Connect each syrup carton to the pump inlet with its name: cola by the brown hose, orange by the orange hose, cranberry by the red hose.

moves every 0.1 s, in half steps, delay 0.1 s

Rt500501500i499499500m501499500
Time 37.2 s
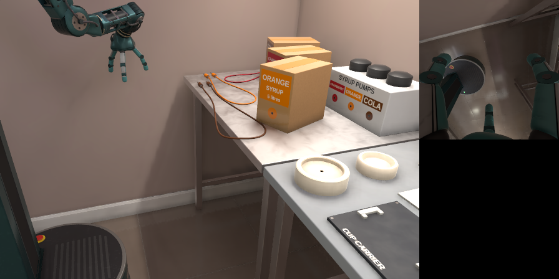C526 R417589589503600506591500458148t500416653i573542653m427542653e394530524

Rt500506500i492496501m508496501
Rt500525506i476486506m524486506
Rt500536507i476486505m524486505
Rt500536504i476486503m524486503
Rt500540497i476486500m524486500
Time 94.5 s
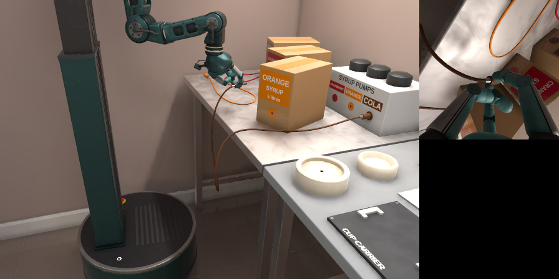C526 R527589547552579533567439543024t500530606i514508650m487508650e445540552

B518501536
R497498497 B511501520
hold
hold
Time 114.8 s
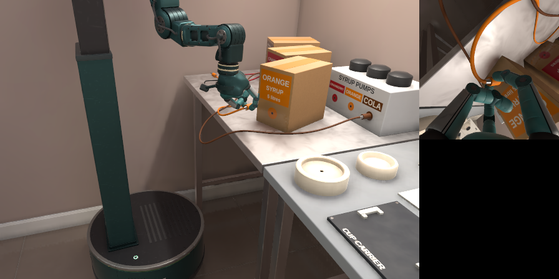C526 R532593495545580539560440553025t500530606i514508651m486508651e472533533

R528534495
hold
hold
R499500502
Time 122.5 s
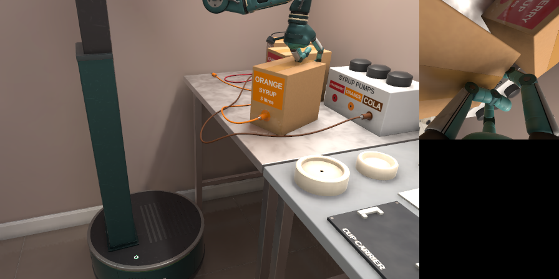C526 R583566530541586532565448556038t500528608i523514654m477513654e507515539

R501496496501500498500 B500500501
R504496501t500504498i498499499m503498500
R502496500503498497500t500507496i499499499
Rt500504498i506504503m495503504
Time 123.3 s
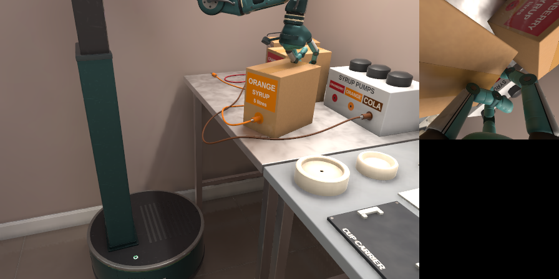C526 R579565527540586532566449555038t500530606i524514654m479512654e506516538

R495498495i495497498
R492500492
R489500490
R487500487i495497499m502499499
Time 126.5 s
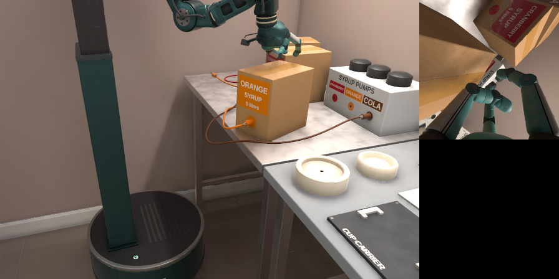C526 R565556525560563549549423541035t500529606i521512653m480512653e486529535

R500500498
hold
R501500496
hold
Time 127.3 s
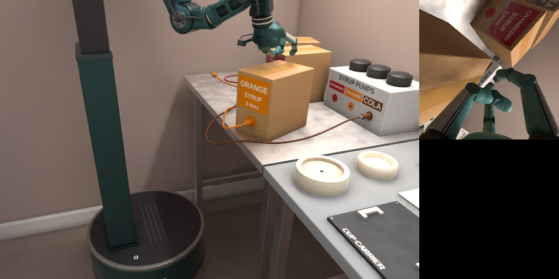C526 R562557527561561550547421540035t500529606i520512653m480512653e482531537

R425512565509496488500
R418516563506494492500
R411522556502490500500
R408526553499486504500
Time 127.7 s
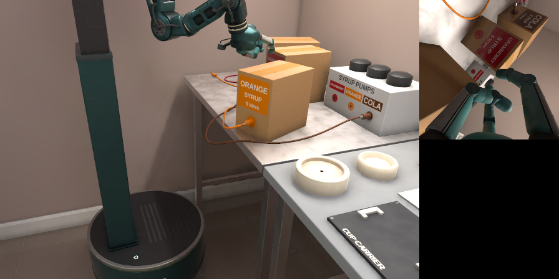C526 R546559540564553555540415536035t500529606i520512653m480512653e465538548

R405528551495484505500
R403528550495484505500
R403528550493484506500
R405528551494484508500
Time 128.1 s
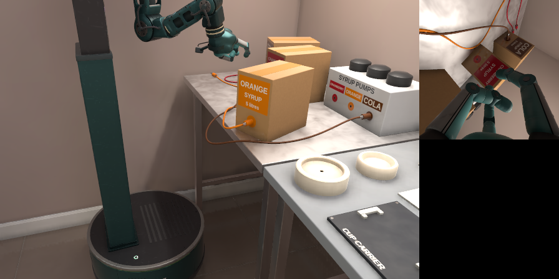C526 R526565551557557559538418542035t500529606i520512653m480512653e448540558

R405528551494484508500
R405528551494484508500
R413528547493486506500
R443518530497490503500
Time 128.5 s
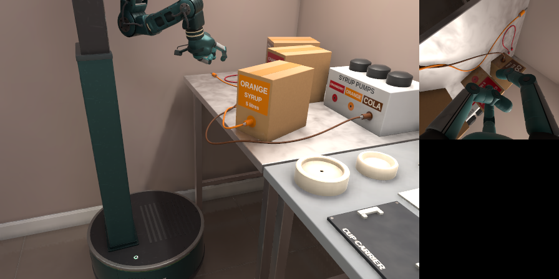C526 R506571562547562562537422550035t500529606i520512653m480512653e431537568

R478506511499496502500
hold
hold
hold
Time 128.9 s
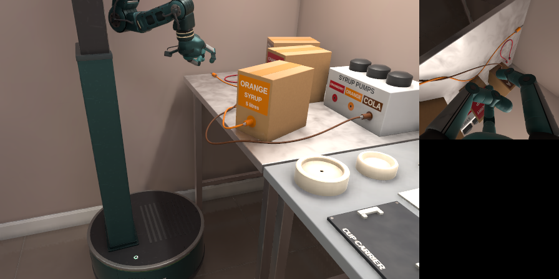C526 R498573566543564563536424553035t500529606i520512653m480512653e425535572

hold
B504500501
B514500504
B529500509
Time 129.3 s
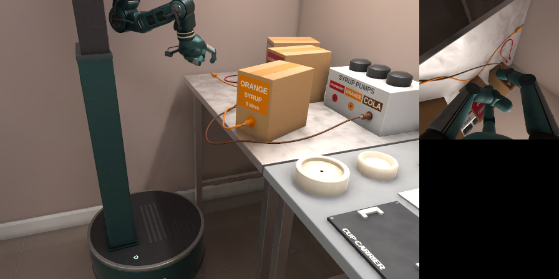C526 R499573566543564563537424553035t500529606i520512653m480512653e425535572

B544501513
B554501516
B559501516
B560501516
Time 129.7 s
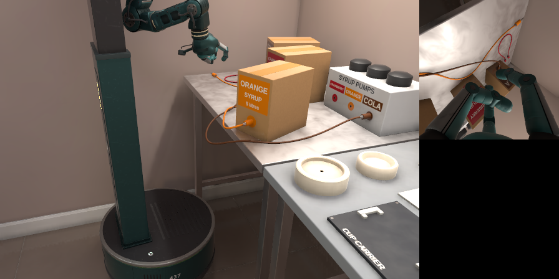C526 R513573573541564565535423554035t500529606i520512653m480512653e439535578

B555501516
B546501513
B532500509
B517500504
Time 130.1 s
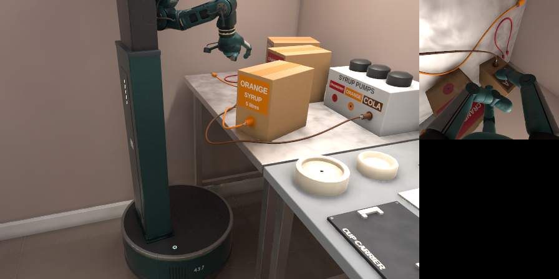C526 R534573586538565566533424556035t500529606i520512653m480512653e459535586

hold
hold
hold
hold
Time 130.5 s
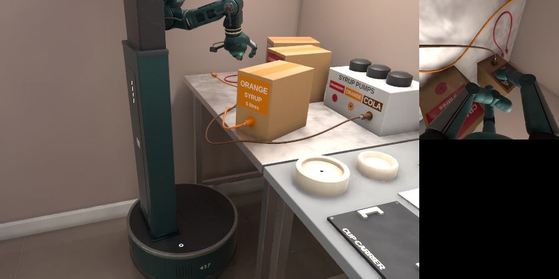C526 R537573588538565566532424556035t500529606i520512653m480512653e463535588

hold
R521514526497486507500
R531526552495472512500
R526530576490464511500
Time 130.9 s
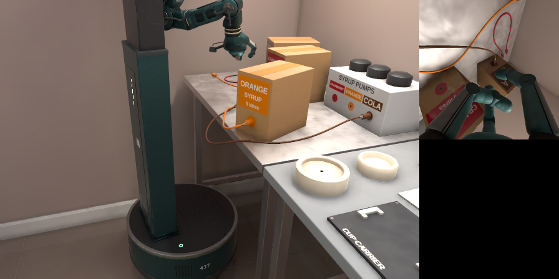C526 R538574590535565567531424557035t500529606i520512653m480512653e464536586

R513528589487464505500
R500526595488462501500
R487524593490462500500
R477522592490462502500
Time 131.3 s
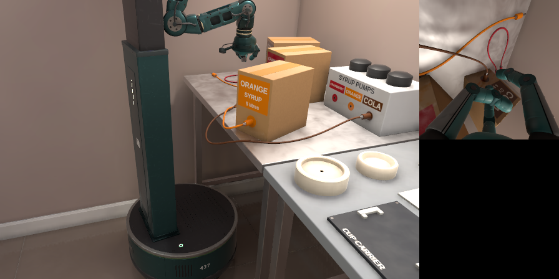C526 R541580607514572568518431570035t500529606i520512653m480512653e472538573

R468520592490464502500
R461516594491462498500
R451510596491462496500
R443506598493462496500
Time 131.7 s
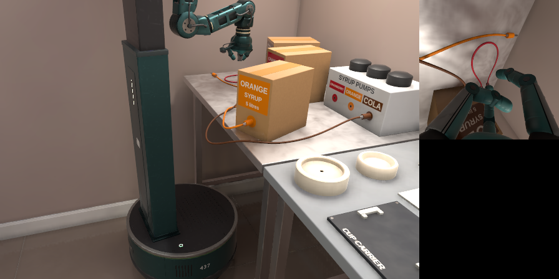C526 R534585626496577563499437577035t500529606i520512653m480512653e480539570

R436508595491464496500
R430524585489468496500
R428542570485470495500
R443560546486478495500
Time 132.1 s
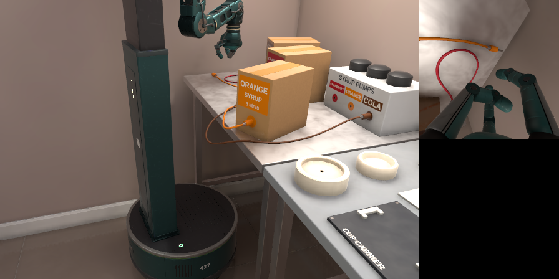C526 R521588645484582554477443579035t500529606i520512653m480512653e488540574

R461566526491486496500
R480546509496492499500
R492518502
hold
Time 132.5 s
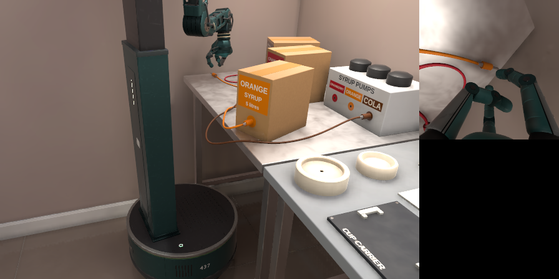C526 R511599651480587546466450580035t500529606i520512653m480512653e490540579

hold
R498526499
R495552497
R495556497
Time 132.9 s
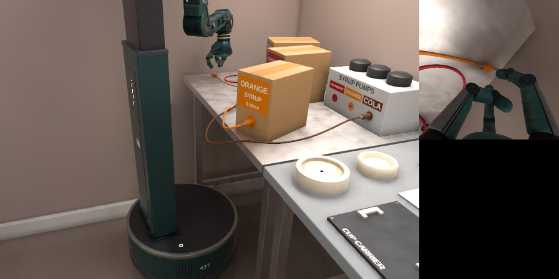C526 R511601651480587546466450579035t500529606i520512653m480512653e490540579

R497540497501502498500
R500520498
R500508498
hold
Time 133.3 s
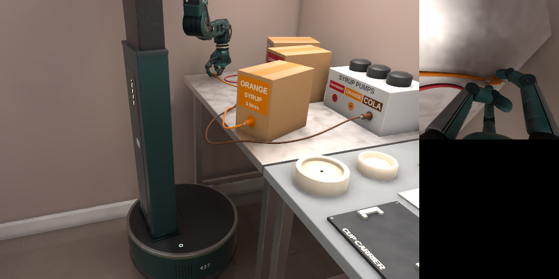C526 R510610651481587546466450579035t500529606i520512653m480512653e490540578

hold
Ri492495500m508495500
Ri481489490m519489490
Ri480488488m520488488
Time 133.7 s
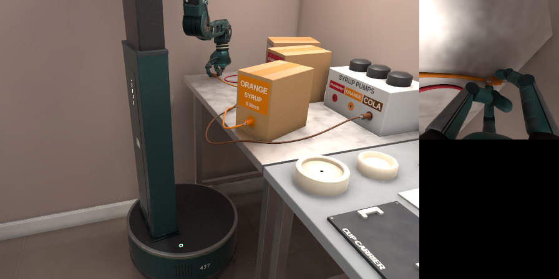C526 R510610651481586546466450579029t500529606i517510653m483510653e490540578

Ri480488487m520489487
Ri480489487m520489487
hold
hold
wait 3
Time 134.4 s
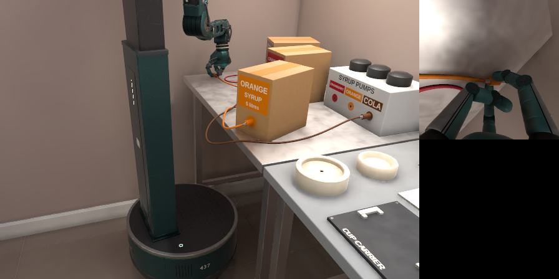C526 R510611651481587546466450579025t500529606i514508651m486508650e490540578

R506468499500500502500
R513436493501504504500
R531422474506514507500
R551428453511524512500
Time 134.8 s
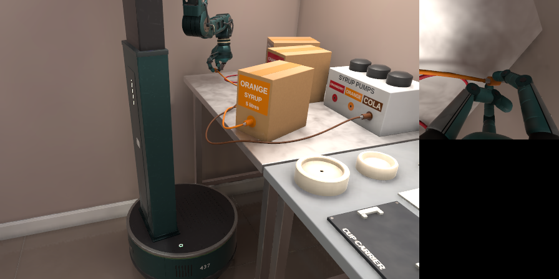C526 R512602650480586547468449580025t500529606i514508651m486508650e490540578

R559440439513530513500
R560450432515534513500
R555456429519534510500
R551456428520534508500
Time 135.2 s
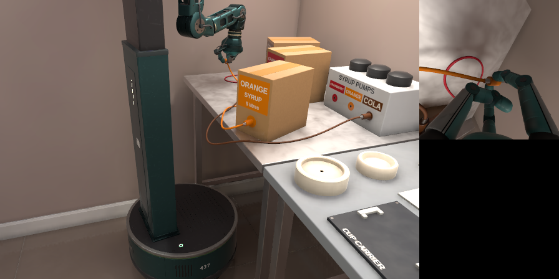C526 R525590638485579560491438578025t500529606i514508651m486508650e486540572

R546456427519534504500
R544456426519534502500
R539456423518534498500
R537456421518534496500
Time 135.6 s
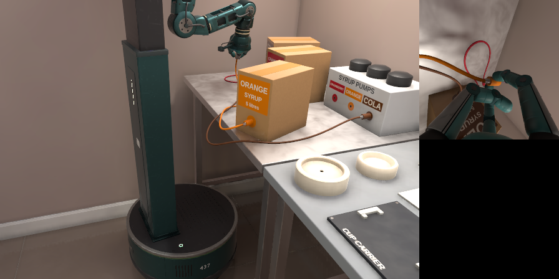C526 R535580623499568573511428568025t500529606i514508651m486508650e477539570

R534458418517534492500
R529460415514536489500
R525462414509536488500
R519464417507536488500
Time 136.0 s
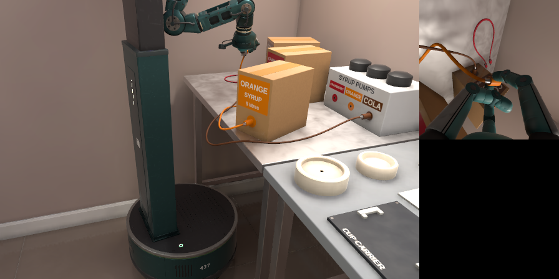C526 R542571605522559578522419555025t500529606i514508651m486508650e470538576

R516468418505538486500
R512470421503538487500
R510472422501538487500
R509474424497538488500
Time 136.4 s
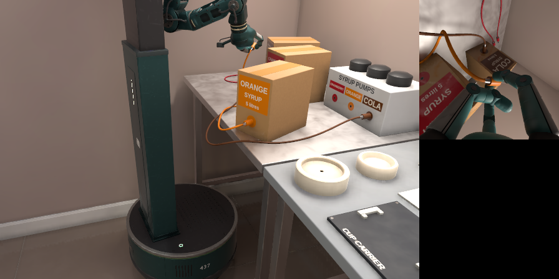C526 R546564588547553571527415545025t500529606i514508651m486508650e468537586

R511474423496538491500
R515476423496538491500
R525478416494538493500
R536478411493538496500
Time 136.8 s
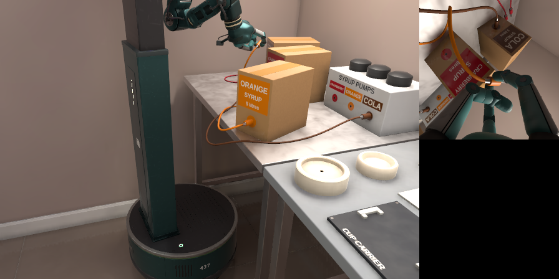C526 R549559572568550554533414539025t500529606i514508651m486508650e472537592

R553482411492538500500
R566486414492536502500
R580492421493532504500
R589498432493530506500
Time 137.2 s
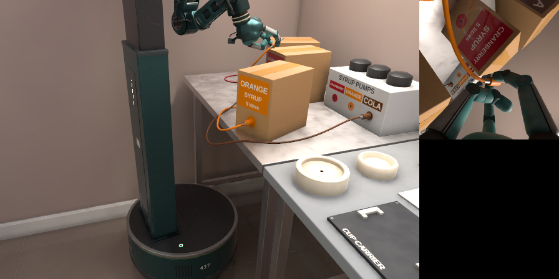C526 R561555553579553532542416534025t500529606i514508651m486508650e480539584

R597504442494526510500
R600512445491522512500
R598520446488518517500
R592528445485516522500
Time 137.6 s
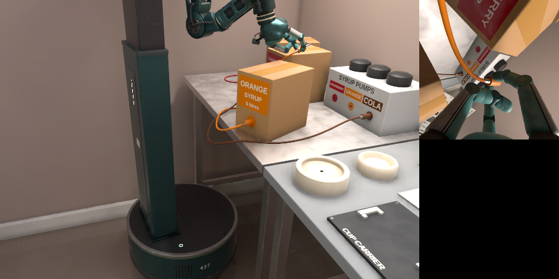C526 R581557540579560515554421530025t500529606i514508651m486508650e495540571

R582534446482514527500
R571542452481512531500
R555552462481510533500
R544560471481510533500
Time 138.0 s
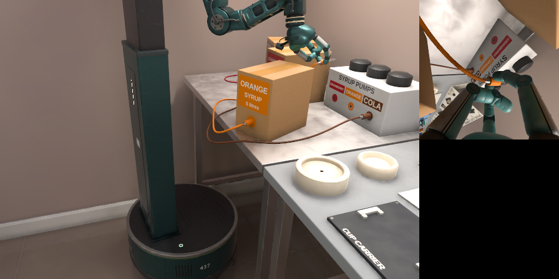C526 R598566529566575500571438533025t500529606i514508651m486508650e514535563

R541574472480506527500
R540586468480502519500
R533594465485498508500
R527592467491496498500
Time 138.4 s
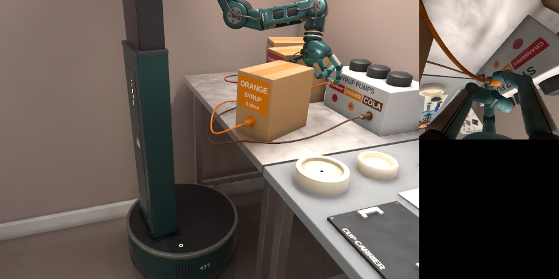C526 R606582522552584487581456538025t500529606i514508651m486508650e527529560

R517586477496496493500
R507576486499496494500
R501546494499498496500
hold
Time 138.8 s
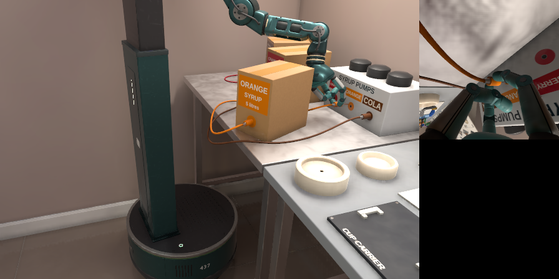C526 R609599518555582486579454542025t500529606i514508651m486508650e532526558

hold
hold
R507504504501500496500
R516508506502498491500
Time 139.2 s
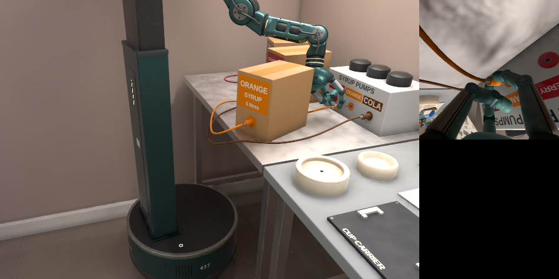C526 R609599518556582486578454542025t500529606i514508651m486508650e532526557

R520506506503498493500
R520502506
R525498509
R525500509
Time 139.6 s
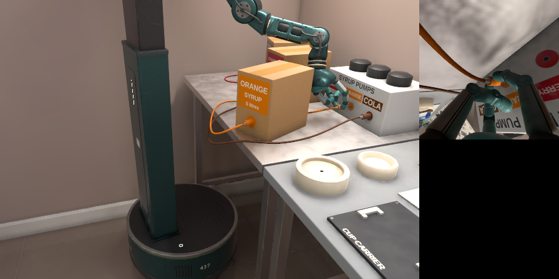C526 R614600520559580488576450542025t500529606i514508651m486508650e534525557

R518500506
hold
R511498504
R511498504
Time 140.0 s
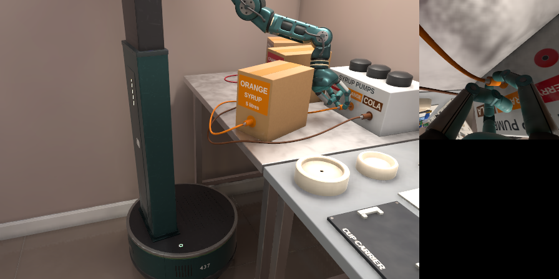C526 R615601520559580487576451541024t500529606i514508650m486508650e538522557

R513498503
R524498507
R535498510
R536498512
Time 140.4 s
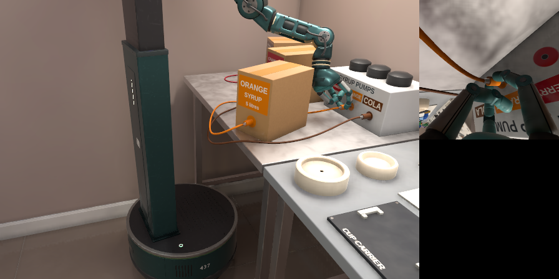C526 R617601520558580487577451541024t500529606i514508650m486508650e539521556

R540496513
R538496514
R529498510
R509498504
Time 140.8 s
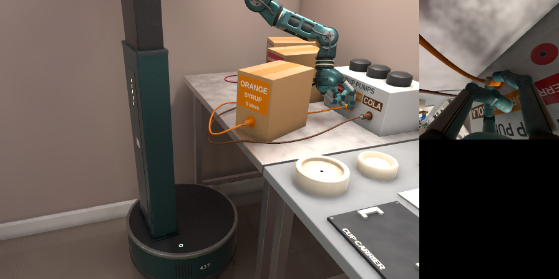C526 R620601521558581487577451541024t500529606i514508650m486508650e546515555

R498496500
R498498500
hold
hold
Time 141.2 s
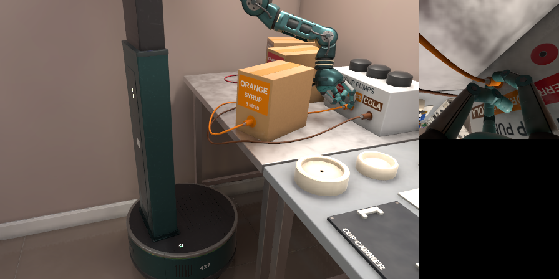C526 R620601521559580488576451542024t500529606i514508650m486508650e543518556

Ri498499497m502499497
R500498502i510506498m489506499
Rm490506498
Ri510506497m490506497
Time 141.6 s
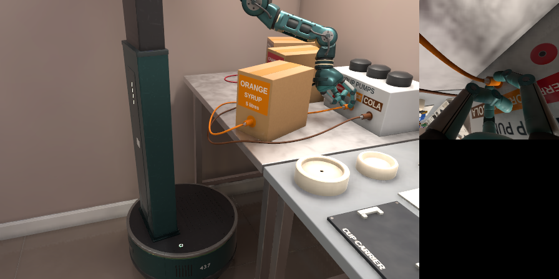C526 R620600521559580488576450542031t500529606i518510648m482511649e543518556

Ri504503502m497502502
Ri499500504m502499504
Ri496497503m505497503
Ri496498503m504498502
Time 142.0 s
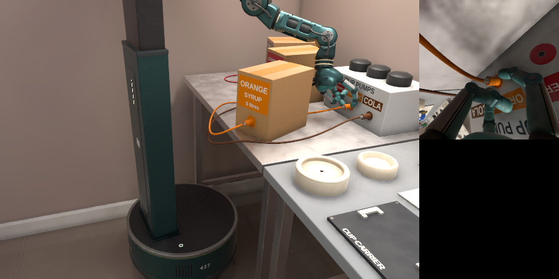C526 R620600521559580488576450542040t500529606i524514650m476514651e542518556

hold
R499500502
hold
hold
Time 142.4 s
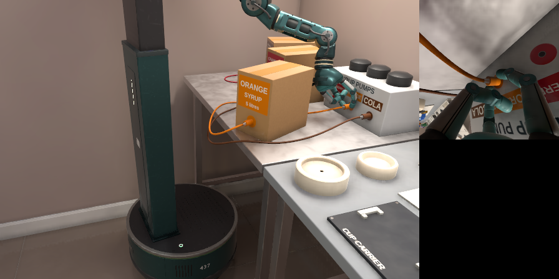C526 R619600521559580488576450542035t500529606i521512653m479512652e542519556

R490472494
R479442491
R469416497503500497500
R465402510507500496500
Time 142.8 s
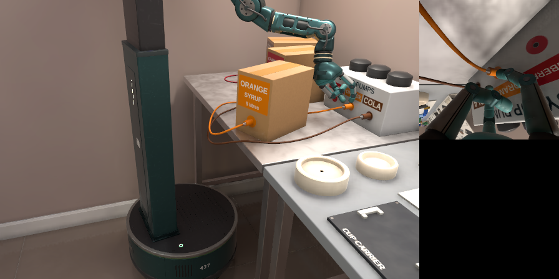C526 R617593520559580488576450542035t500529606i521512653m479512652e537523557

R474396529511498493500
R488398546514496490500
R501410566516492488500
R506418579517492486500
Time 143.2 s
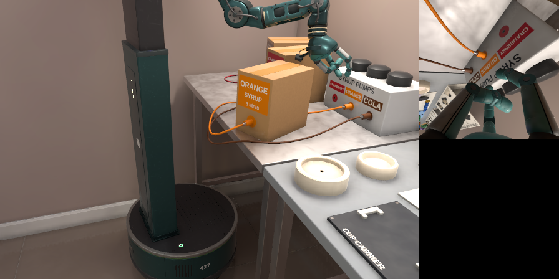C526 R612572527563577495573443539035t500529606i521512653m479512652e528529560

R505432591515492484500
R501444600512494483500
R497460610510496481500
R494470612508498482500
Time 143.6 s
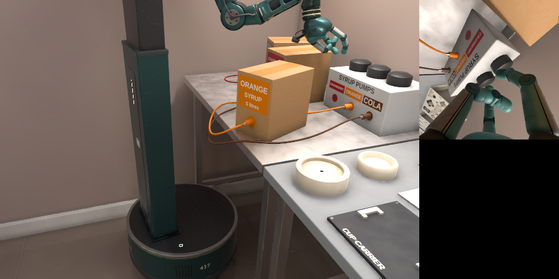C526 R613558547572569505564432536035t500529606i521512653m479512652e525531565

R490482613507498486500
R486490614507498488500
R484496615508500490500
R480498614508500492500
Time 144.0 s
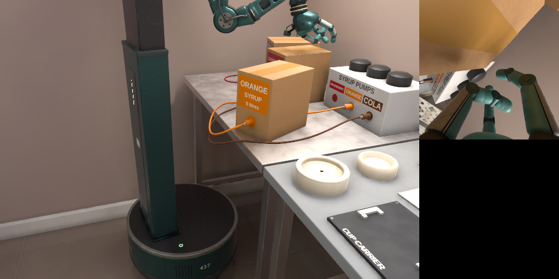C526 R611554570578562508556424533035t500529606i521512653m479512652e518535573

R478498614508498492500
R477500612509498494500
R477500612507498496500
R477500612506498499500
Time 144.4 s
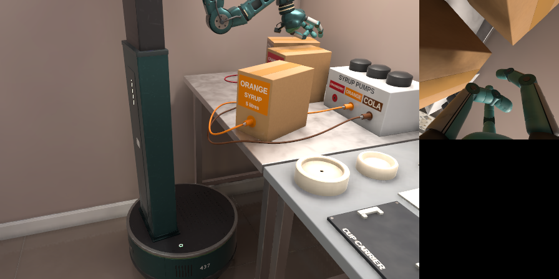C526 R606554594581557511553420528035t500529606i521512653m479512652e511537579

R475500613506498499500
R476498615508500498500
R475496613508500500500
R475496613508502500500
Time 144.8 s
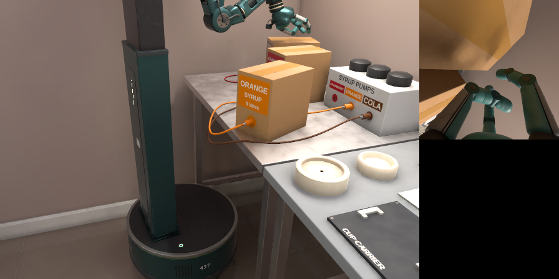C526 R601554618582556513551418525035t500529606i521512653m479512652e510537586

R473498611507504503500
R471500614507504503500
R471508610503502505500
R468520608498500511500
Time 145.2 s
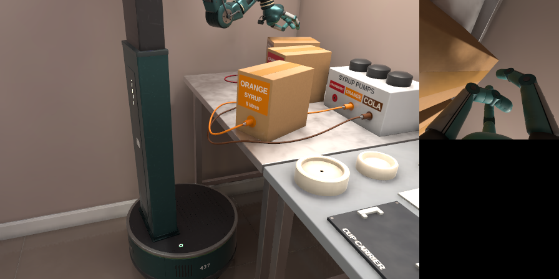C526 R595554641582556513553418520035t500529606i521512653m479512652e512534595

R466538599493498514500
R465558586490496517500
R464580566492502520500
R463592544497510521500
